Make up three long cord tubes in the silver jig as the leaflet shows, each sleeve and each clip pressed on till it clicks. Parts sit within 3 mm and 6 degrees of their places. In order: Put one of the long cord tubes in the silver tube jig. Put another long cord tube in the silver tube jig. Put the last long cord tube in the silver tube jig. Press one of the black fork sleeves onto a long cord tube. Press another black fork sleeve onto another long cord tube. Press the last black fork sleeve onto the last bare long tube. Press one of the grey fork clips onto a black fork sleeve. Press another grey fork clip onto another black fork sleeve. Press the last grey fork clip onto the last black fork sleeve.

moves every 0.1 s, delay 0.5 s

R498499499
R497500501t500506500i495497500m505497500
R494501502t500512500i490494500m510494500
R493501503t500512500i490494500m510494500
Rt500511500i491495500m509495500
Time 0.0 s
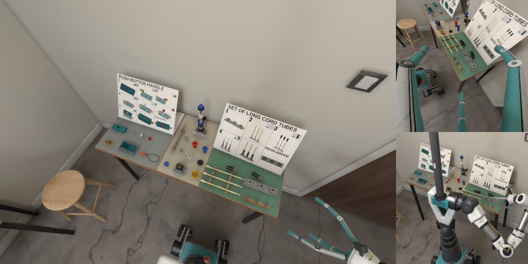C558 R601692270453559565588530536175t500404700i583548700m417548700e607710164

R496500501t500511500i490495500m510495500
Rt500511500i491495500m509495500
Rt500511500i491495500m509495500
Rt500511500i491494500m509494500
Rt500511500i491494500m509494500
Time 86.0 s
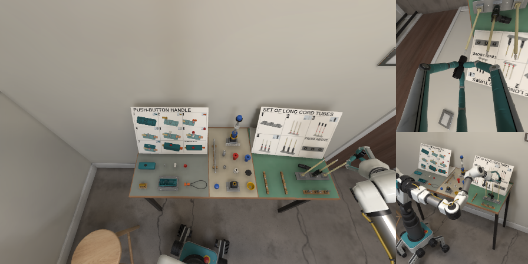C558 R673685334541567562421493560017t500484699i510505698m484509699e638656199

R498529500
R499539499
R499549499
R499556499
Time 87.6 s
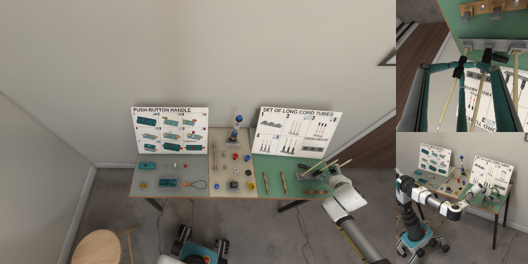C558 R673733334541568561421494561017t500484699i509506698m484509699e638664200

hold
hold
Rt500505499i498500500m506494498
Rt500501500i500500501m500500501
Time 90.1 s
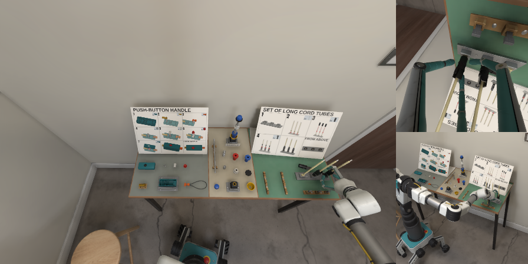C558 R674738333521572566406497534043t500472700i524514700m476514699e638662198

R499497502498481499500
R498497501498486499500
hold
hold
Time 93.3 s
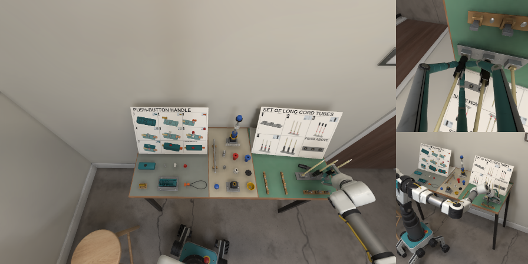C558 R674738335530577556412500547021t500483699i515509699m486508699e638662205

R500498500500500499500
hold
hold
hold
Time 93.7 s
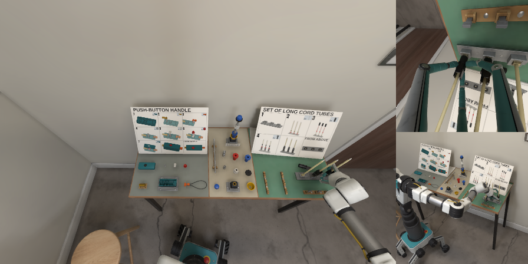C558 R674738335536577553417499556021t500482699i515508699m486508699e639663207

R500498500500499502500t500513496i485488494m512489494
R500497500499499503500t500514496m513489494
R500498500499499503500
R500500500
R499502500
R499503499
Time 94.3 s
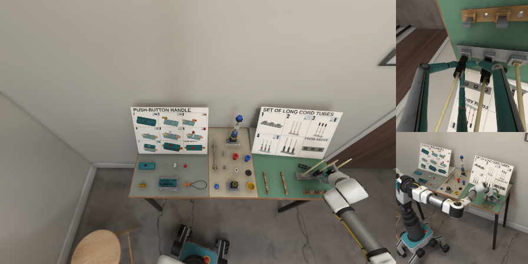C558 R674738335536577553417500556021t500482699i515508699m486508699e639662207

R499504500
R499504500
R499504500
hold
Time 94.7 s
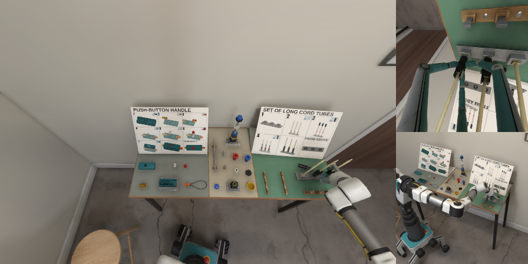C558 R675738335533578552417498556021t500483699i515508699m486508699e639662207

R500499499
R500496500
R500492500
R499490500
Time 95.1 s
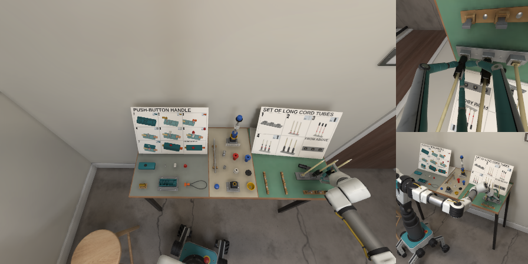C558 R675739335533578553417498555021t500483699i515508698m486508699e639662208

R499490500
R499492500
hold
hold
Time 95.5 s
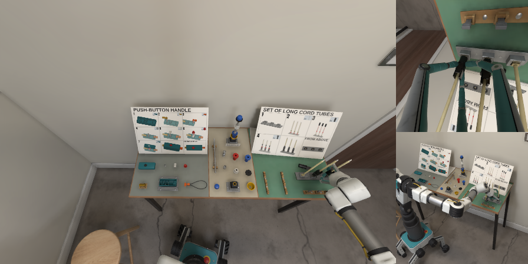C558 R675739335533579552417498555021t500482699i514508698m486508699e639662208

Ri486487495m512489495
hold
R499498500
R499502500
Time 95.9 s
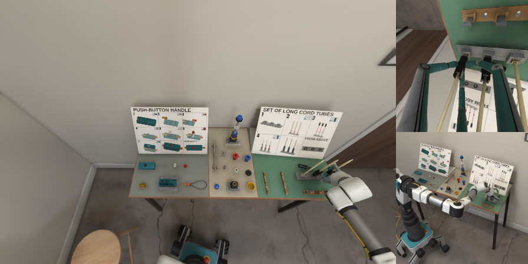C558 R674737335533579552417498555021t500482699i515508699m486508699e639662207

R499506500t500511497i489490496m509492496
R499507500t500504499i496497499m503497499
Rt500499500i501500500m499500500
Rt500499500i501501500m499501500
Rt500498500i502501500m499501500
R499499499t500498500i502501500m498501500
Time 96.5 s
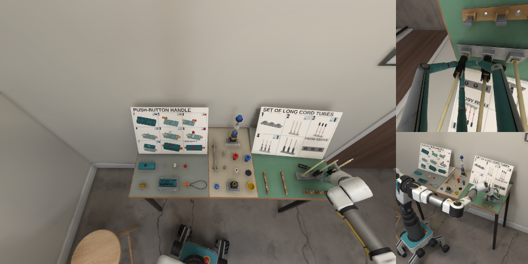C558 R674737335533579552417498555021t500482699i515508699m486508699e639662207

Rt500495500i505503500m494503500
Rt500493500i507504500m492504500
hold
Ri503502500m497502500
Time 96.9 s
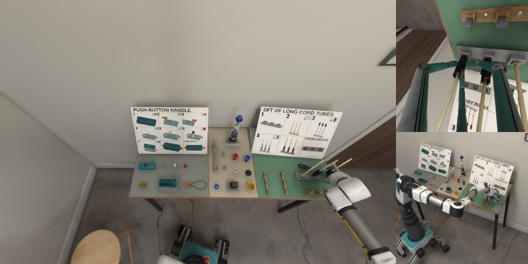C558 R674739335533579552417498555025t500480699i516509699m484509700e639662208

hold
hold
R496487495
R494474491
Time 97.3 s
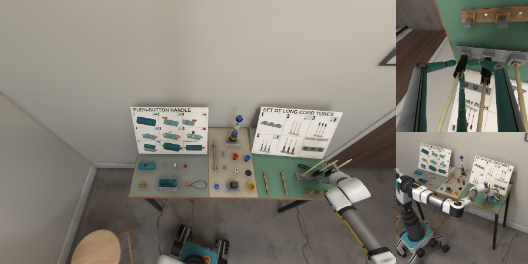C558 R675739335533578552417498555039t500473699i523513699m477513700e639663208

R491459487
R488450483m501499500
R487444482500501501500t500505499i494497499m507496498
R486442481499502502500t500501500i499500500m501500500
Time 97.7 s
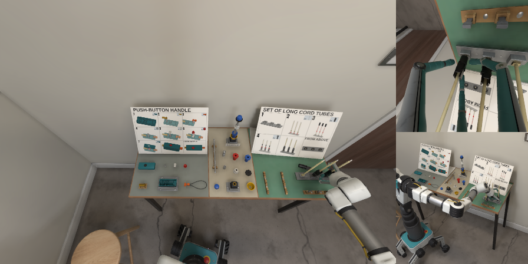C558 R674739335533578552417498555043t500472699i524514699m476514700e639662207

R485441482497507506500
R485441483495512510500
R485444486494517514500
R484447490493518515500
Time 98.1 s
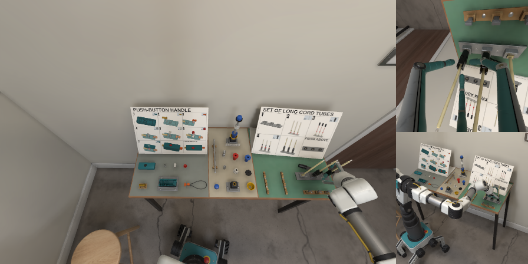C558 R672727331533578553417498556042t500472699i524514699m476513700e638660201

R484452495493519516500e503484529
R484457500493519516500
R484463505493520516500
R485469510493520516500
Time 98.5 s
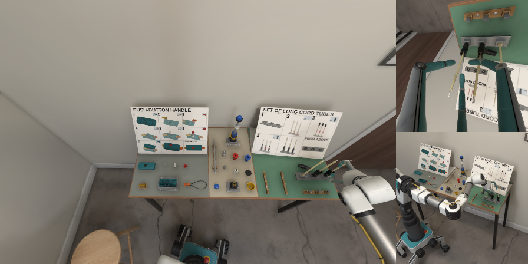C558 R669711326532581549421495561040t500473699i523513699m477513700e638657199

R485476515493520515500
R486482520493519515500
R486491525493519515500
R486498529493520516500
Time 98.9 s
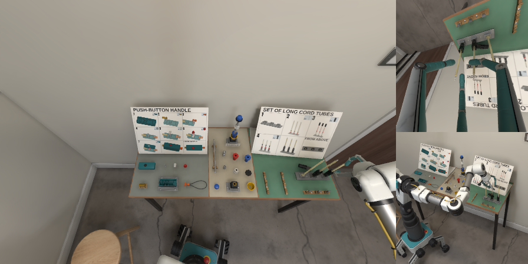C558 R663695323525590536439486578041t500473699i523513699m477514700e639652210

R487507532494520516500
R488516534494520515500
R490527536494519515500
R491537536494519515500
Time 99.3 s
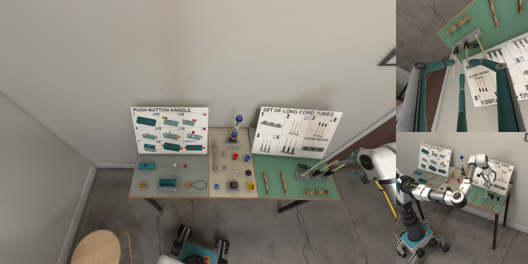C558 R659688326517595525457484589041t500473699i523513699m477514700e638648221

R492548535494519515500e481511552
R494558532494519514500e479517550
R496565525495518513500e480522545
R498569518495516512500e480528540
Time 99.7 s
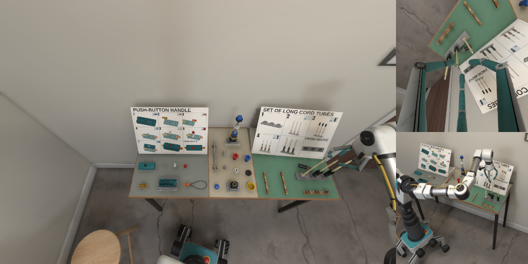C558 R654691337502599515483486598041t500473699i523513699m477514700e634645241

R500571509496515511500e483531532
R501570502496513510500
R502560496497511508500
R501548493498508506500
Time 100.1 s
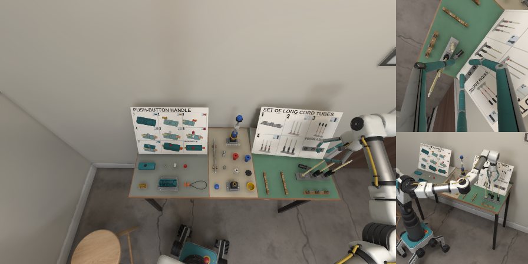C558 R651704347490599509503491600041t500473699i523513699m477514700e629648253

R500529494
R499515496
R498504497500501500500
R498500498
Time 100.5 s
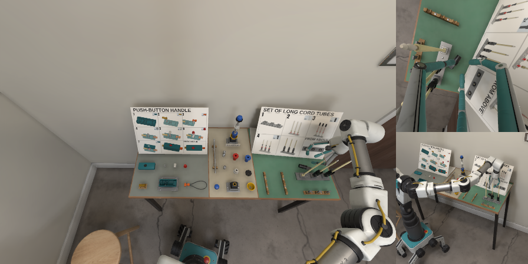C558 R651727351477597506521499598041t500473699i523513699m477514700e624657263

hold
hold
R498505498
R498512498
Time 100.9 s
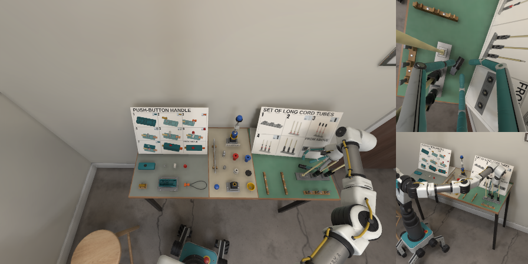C558 R651740350472596506528502596041t500473699i523513699m477514700e622663266

R498518498
R499519498
R499517498
R499513498
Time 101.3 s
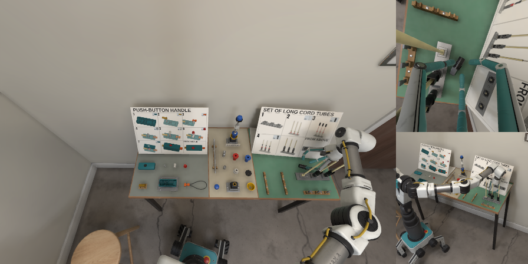C558 R651740350473596506528502596041t500473699i523513699m477514700e622663266

R498508498
hold
hold
Rt500502500i498499500m503498500
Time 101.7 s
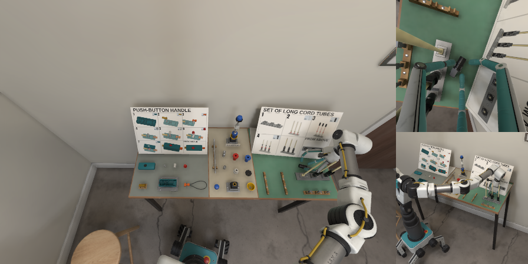C558 R651746349472596506528502596041t500473699i523513699m477514700e621665267

Rt500505500i497498500m505497500
Ri497498500
Rt500505500i497498500m505497500
Rt500505500i497498500m505497500
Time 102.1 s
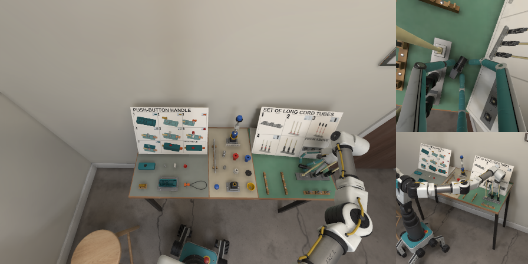C558 R652749350472596506528502596041t500473699i523513699m477514700e620667268

Rt500499500i497498501m501499500
Rt500499500i497498501
Ri496497500
Rt500502499i498499499m503498499
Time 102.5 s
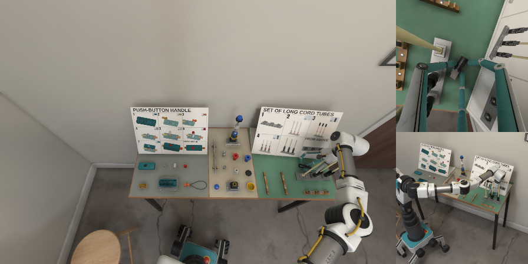C558 R652749350473596506528502596032t500478699i520512699m482511700e620667268

Rt500506498i493496497m508495497
Rt500511497i489493496m513492495
Rt500512497i488492496m514491495
R498497498i492492497m509491497
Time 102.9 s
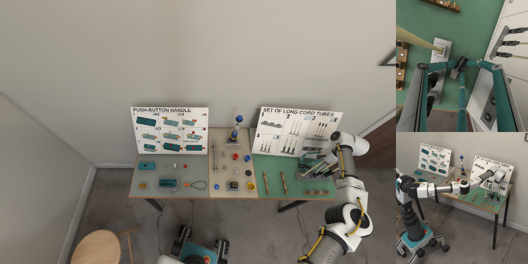C558 R652749350473596506528502596028t500478700i517510700m483510700e620667268

R498494501i496492498m505490498
R497491504i498492498m503490498
R496486505i498491498m502489497
R495483504
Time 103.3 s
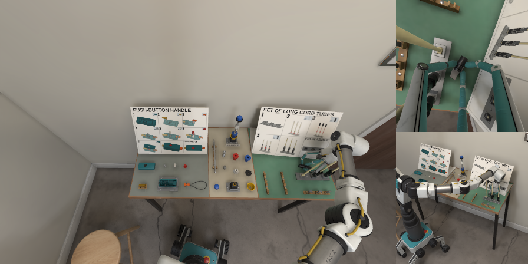C558 R652749350473596506528502596020t500479699i511509698m488510698e620667268

R496480501
R496479499i500491498m502489498
R496483498
hold
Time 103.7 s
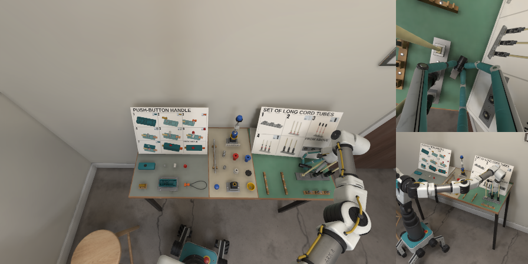C558 R652748351472596506528502596018t500479699i509508698m491509698e619667269

Rt500513496i501491499m501489498
R497497498
hold
hold
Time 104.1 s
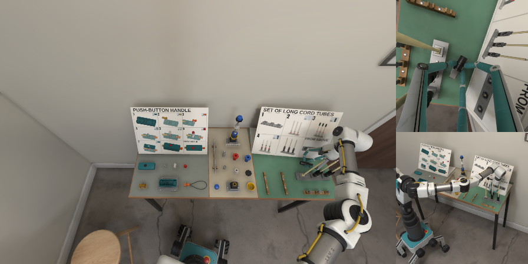C558 R651742352473596506528502596018t500478699i509507698m490508698e619665270

hold
hold
R497498497
R496498496
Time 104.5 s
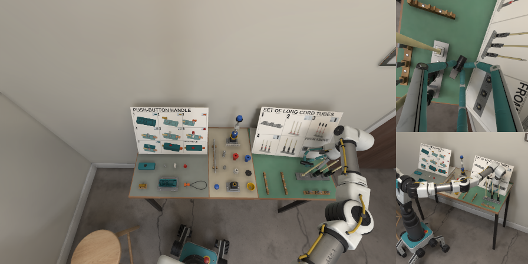C558 R651741352473596506528502596018t500477699i509507698m490507698e619664270

hold
hold
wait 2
R497489501499500496500e497492506
R497478505498500492500
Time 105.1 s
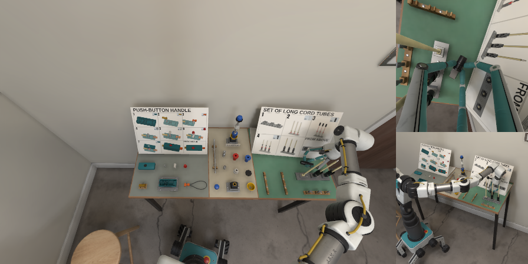C558 R651741351473596506528502596018t500477699i509507698m490507698e620664269

R497464509496500486500
R497456510495500482500
R495451509494500479500t500515495i501492499m500490498
R494450507493500477500
R493450504493500476500
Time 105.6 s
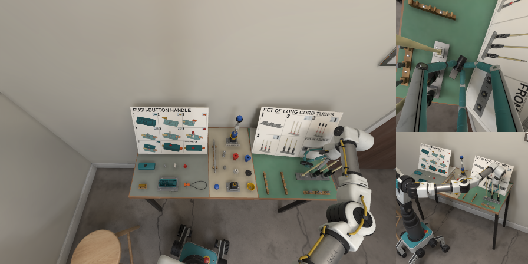C558 R651740352474596505528502596018t500477699i509507698m490507698e620662268

R493452501493500476500e493475508
R492454498493500476500e494478504
R491456495493500477500e494480504
R490459492493500477500e495484504
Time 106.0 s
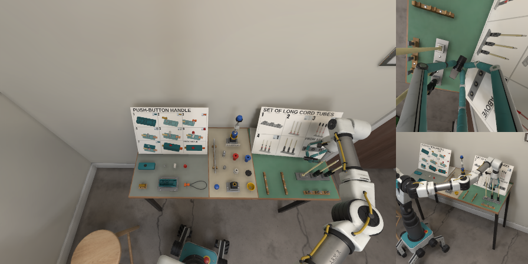C558 R652727355493600500528502596018t500478699i509507698m490508698e620654269

R489461490493501477500e494484504
R488463488493501476500e494485504
R487465486492500476500e493482503
R487468485492500476500e492479503
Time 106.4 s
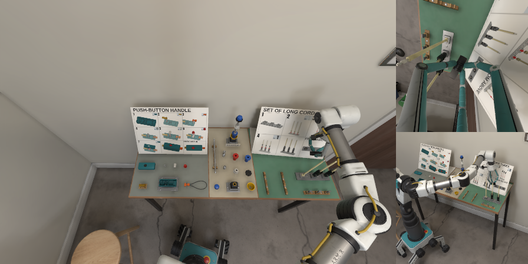C558 R652712355520598492529502596018t500478699i509507698m490508698e619647269

R487471484492500477500e491477504
R487474483493501477500e490476504
R486478482493501477500e488475505
R487482481493501476500e487478505
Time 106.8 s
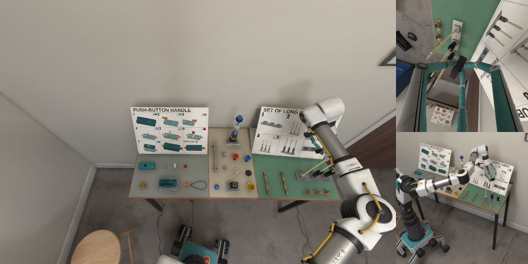C558 R651700351544589485530502595018t500478699i509507698m490508698e618641270

R486486481492500476500e486483509
R486492481492500477500e486487510
R486496483493500478500e482485513
R487500485494501480500e479485515
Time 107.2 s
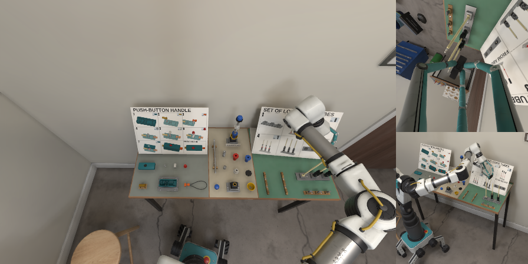C558 R648689346565573478530501595018t500478699i509507698m490508698e615632270

R489501488495501483500e479488516
R493502491e485492511
hold
hold
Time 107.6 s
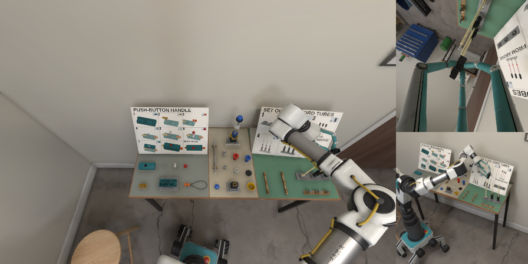C558 R646685340581552473530501595018t500478699i509507698m490508698e611627273

hold
hold
hold
hold
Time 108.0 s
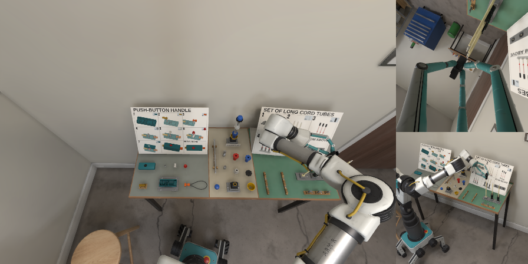C558 R644684337588537471531501595018t500478699i509507698m490508698e607623276

hold
R499498500
R499499501
R499499501500500499500
R499499500
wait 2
R499504498500498500500
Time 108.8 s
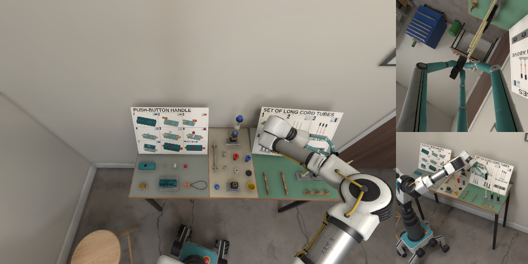C558 R644684336589535470531501595018t500478699i509507698m490508698e606622276

R499510498500497500500
R499515498501497500500
R499516499
R498517499500499500500
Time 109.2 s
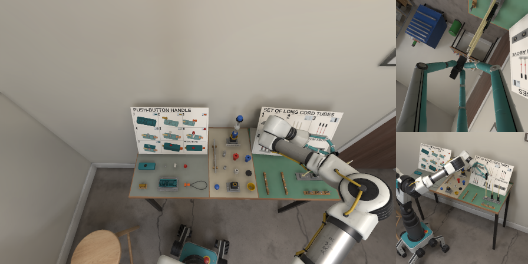C558 R644684336589535470531501595018t500478699i509507698m490508698e606623277

R498518499
R499522499
R499529499
R499542499e498525512
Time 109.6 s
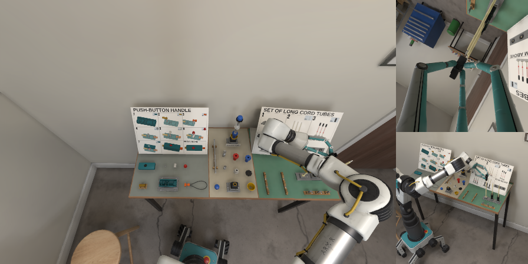C558 R644688336590535473529500596018t500478699i509507698m490508698e607624276

R498553500e496530514
R498560499e495536516
R498564499e494540516
R499564499e494542514
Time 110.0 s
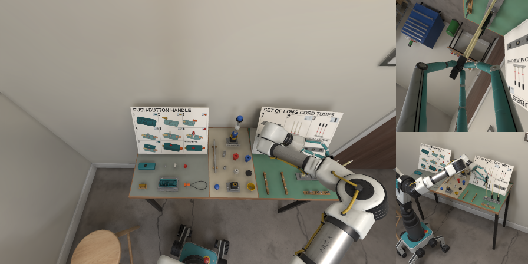C558 R644696336590535473528501596018t500478699i509507698m490508698e607629278

R499561499e493541513
R498551499e493537511
R498541499e493528508
R499531499
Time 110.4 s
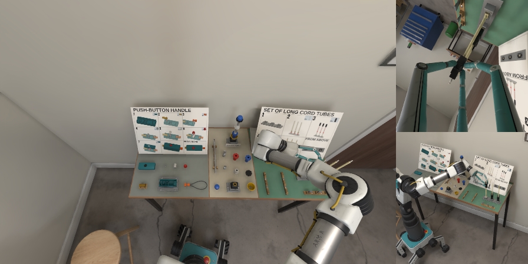C558 R644714336590535473529501596018t500478699i509507698m490508698e606639283

R499524499
R499515499
hold
hold
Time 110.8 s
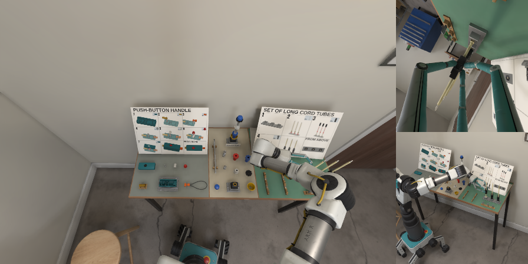C558 R644731336590535473529501596018t500478699i509507698m490508698e604648286

hold
hold
R498500500t500516495i499489498m503488497
R498501500500500499500t500517495m503487497
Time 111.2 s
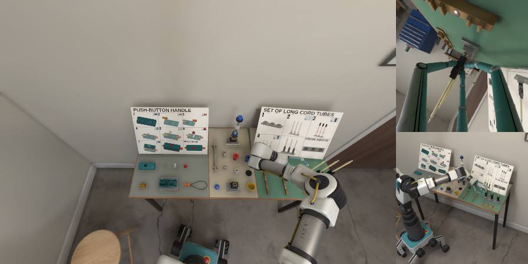C558 R644739336590535473528501596018t500478699i509507698m490508698e602654288

R498503500
R498504500
R499504499500500499500
R498505499i500489498
R499504499
hold
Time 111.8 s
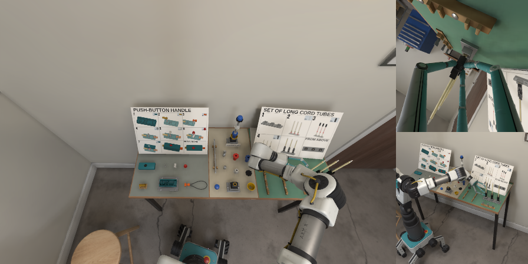C558 R644739336590535473528501596018t500478699i509507698m490508698e602655288

R499499499
R499495499
R499492499
R499490499
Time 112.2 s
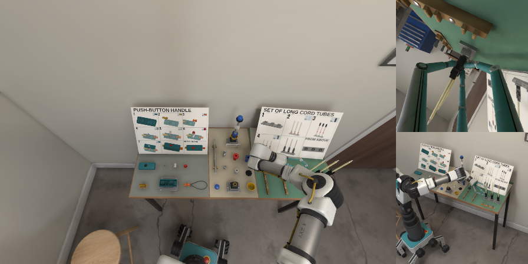C558 R644740337590534473528500596018t500478699i509507698m490507698e602657289

R499490499
hold
hold
hold
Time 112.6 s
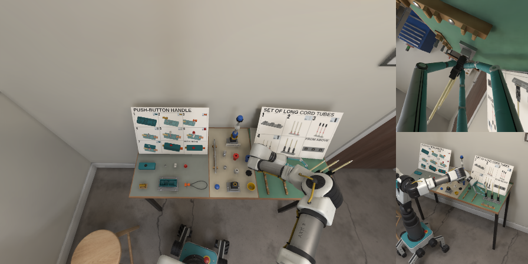C558 R644740337590533473528500596018t500478699i509507698m489507698e602657289

hold
R499502499
R499506499t500513496i499494498m504492497
Rt500504499i500497499m501497499
